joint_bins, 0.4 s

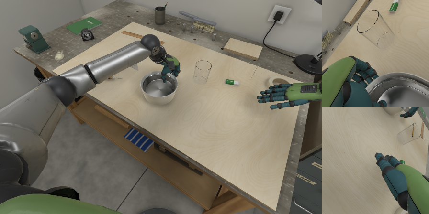R joints 66 36 -59 60 90 -75 -74, 664 -252 933, 15 -13 -98, 7 99 -12, 28, tips 55 104 74, 27 143 97, 5 151 105, -17 145 98, -40 122 85. L joints 56 40 -55 80 58 -62 2, 661 234 914, -2 7 -100, -88 47 5, 38, tips 14 -19 124, 21 -73 125, 4 -72 125, -13 -73 121, -28 -74 110. Camera 118 31 1444, 55 25 -79, 41 -91 0

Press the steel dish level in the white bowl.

128 128 128 128 128 128 128 74 128 128 128 128 128 128 128 128 128 128 128 128 128 128 128 127 129 130 120 132 132 118 99 129 127 128 128 128 128 128 128 128 128 128 128 128 128 128
